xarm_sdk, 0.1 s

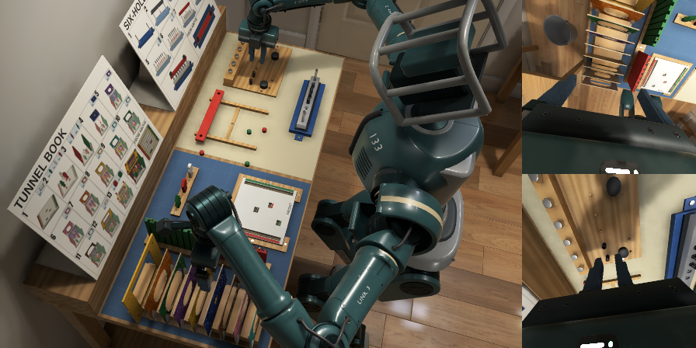R 489 -370 898, 0 2 -100, -100 1 0, 22. L 384 372 1084, -1 0 -100, 0 -100 0, 110. Base. Camera 223 770 2067, 11 -53 -84, -97 -26 4
right.set_servo_cartesian([489.1, -370.2, 898.0, -179.9, 1.1, -90.8])
right.set_gripper_position(171)
left.set_servo_cartesian([384.3, 372.3, 1083.8, -180.0, 0.7, 0.0])
left.set_gripper_position(850)
base.move(0.0, 0.0, 0.0)

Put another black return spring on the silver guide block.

right.set_servo_cartesian([498.5, -374.7, 855.6, -179.5, 0.8, -90.8])
left.set_servo_cartesian([384.6, 372.0, 1083.4, -180.0, 0.7, -0.1])
base.move(-0.1, -0.1, 0.0)
